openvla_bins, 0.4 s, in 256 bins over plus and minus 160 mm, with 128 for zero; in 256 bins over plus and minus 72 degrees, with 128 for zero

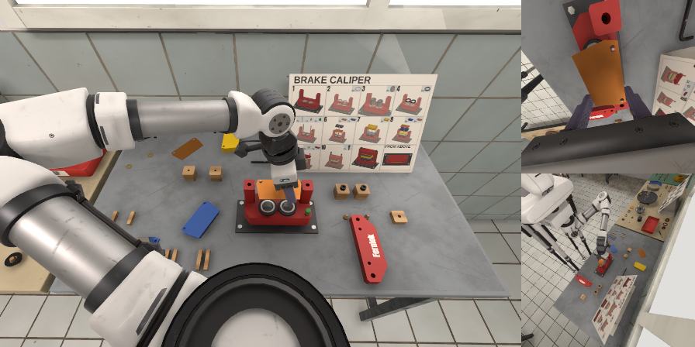R 72 33 557, 24 60 76, 0 -79 62, 57. Base. Head -3 52. Camera 606, 0 -62 -79

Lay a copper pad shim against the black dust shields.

128 131 132 128 128 128 108 128 128 128 128 128
